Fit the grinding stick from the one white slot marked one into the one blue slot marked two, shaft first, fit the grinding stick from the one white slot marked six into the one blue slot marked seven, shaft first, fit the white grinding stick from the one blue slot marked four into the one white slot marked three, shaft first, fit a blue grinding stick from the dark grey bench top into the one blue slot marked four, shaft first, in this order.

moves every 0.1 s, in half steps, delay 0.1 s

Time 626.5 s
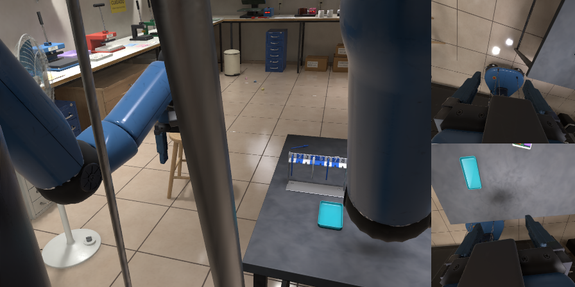C525 R585594405500600500597500477094e547561340 L477594433500600500597500477094e441561366

hold
B501503500
B505510500
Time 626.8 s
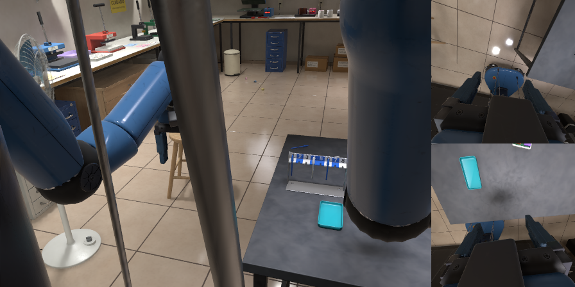C525 R585594405500600500597500477094e547561340 L477594433500600500597500477094e441561366

B510520500
L494502504 B515529500
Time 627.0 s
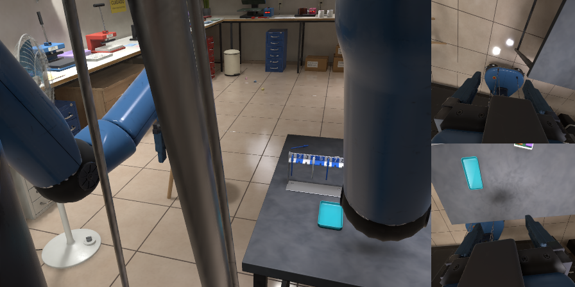C525 R584594407500600500597501477094e546561341 L476594434500600500597501477094e440561367

B519538500
B523545500
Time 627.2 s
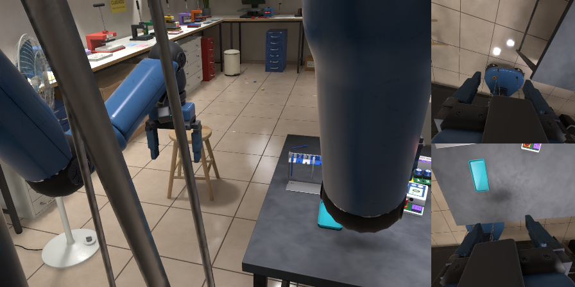C525 R577594412499600500597501477094e540561346 L469594439500600500597501477094e434561371

B526550500
R498498500 B528554499
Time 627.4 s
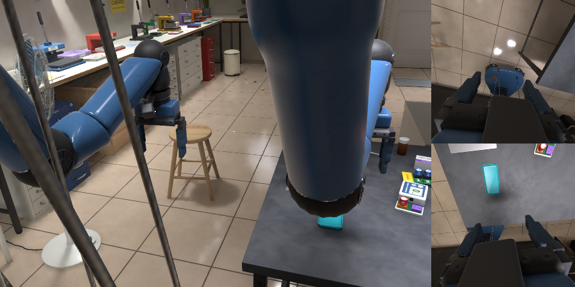C525 R567594421500600500597500477094e532561353 L459594448500600500597500477094e426561379

B528557499
B529558500
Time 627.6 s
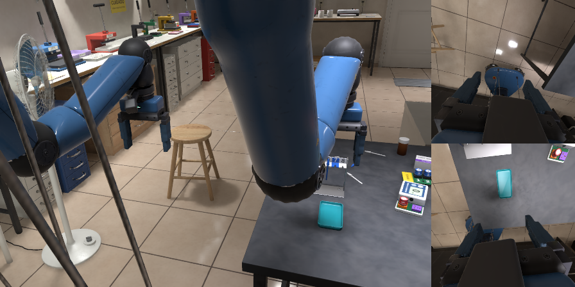C525 R557594429500600500597500477094e521561362 L449594457500600500597500477094e416561388

B529556500
B527554500
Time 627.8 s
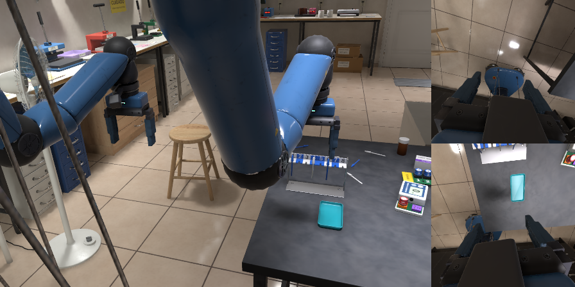C525 R546594439500600500597500477094e510561371 L438594466500600500597500477094e404561397

B525550500
B523544500
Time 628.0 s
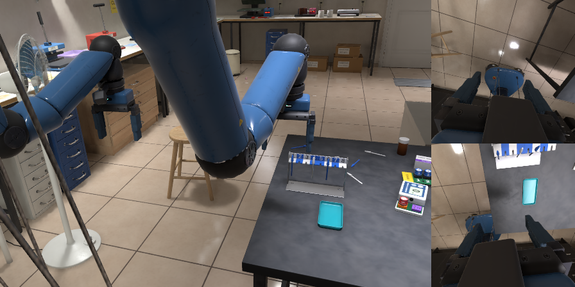C525 R535594448500600500597500477094e500561380 L427595475500600500597500477094e394561406

B519537499
B514529499
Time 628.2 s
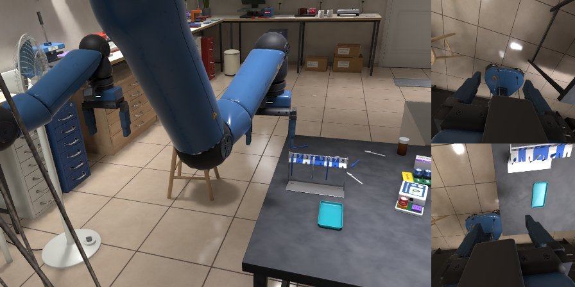C525 R527594455500600500597500477094e491561387 L419595482500600500597500477094e385561413

B509519500
B505509501
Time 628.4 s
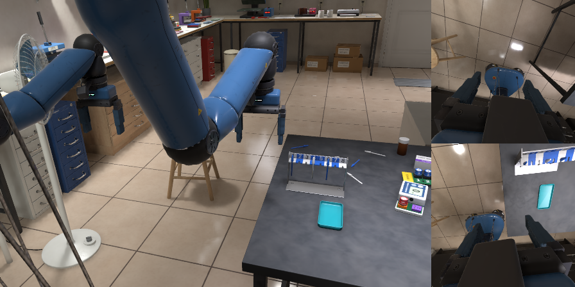C525 R522594459500600500597500477094e485561392 L414595486500600500597500477094e379561418

hold
B503500500
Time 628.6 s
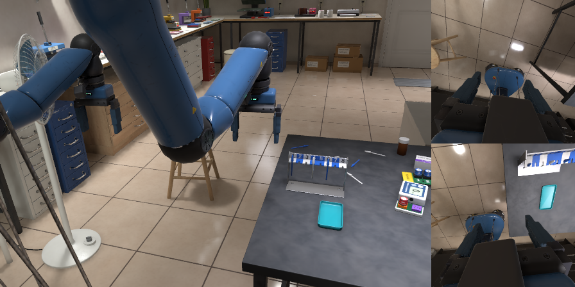C525 R521594460500600500597500477094e483561394 L413595487500600500597500477094e377561420

B506501499
B510503500
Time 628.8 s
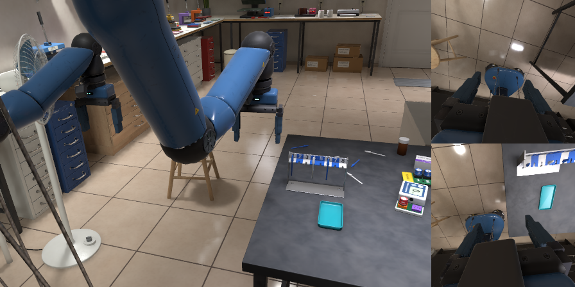C525 R522594459500600500597500477094e483561394 L414594487500600500597500477094e377561420

B513504500
B516504500
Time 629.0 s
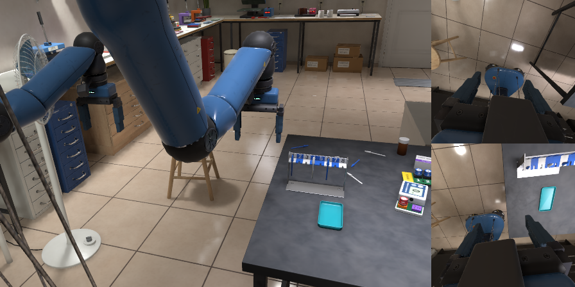C525 R522594462500600500597500477094e483561396 L414594489500600500597500477094e378561422

B518504500
B520505500
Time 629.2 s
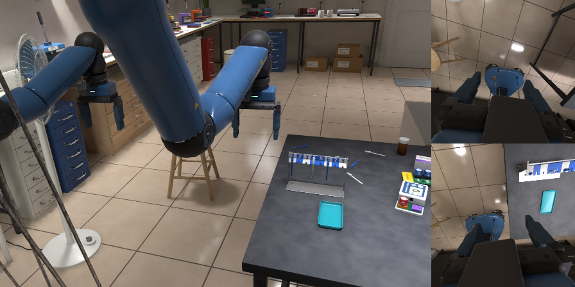C525 R521594467500600500597500477094e483561400 L413594494500600500597500477094e377561426

B522506500
B525506500
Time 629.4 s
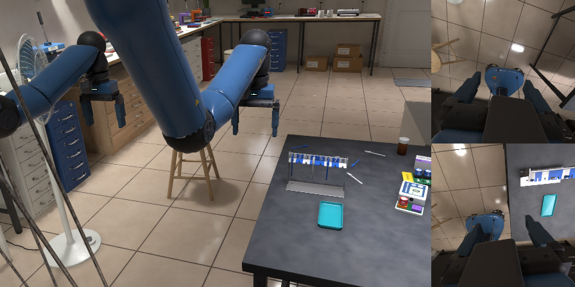C525 R521594471500600500597500477094e483561405 L413594499500600500597500477094e377561431

B527506500
B529507500
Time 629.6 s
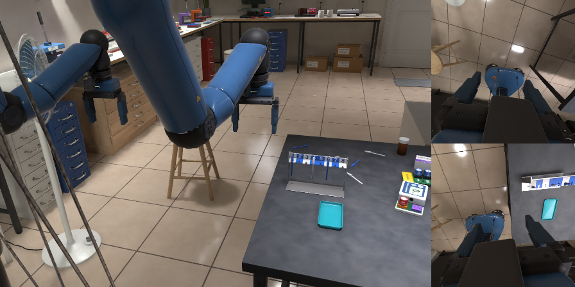C525 R522594477500600500597500477094e483561410 L414594504500600500597500477094e377561436

B531508500
B533508500
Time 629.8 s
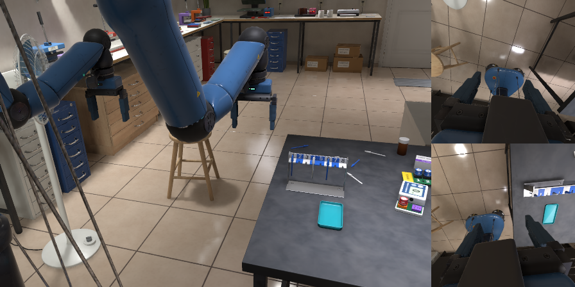C525 R521594484500600500597500477094e483561417 L413594511500600500597500477094e377561443

B534508500
B534509500
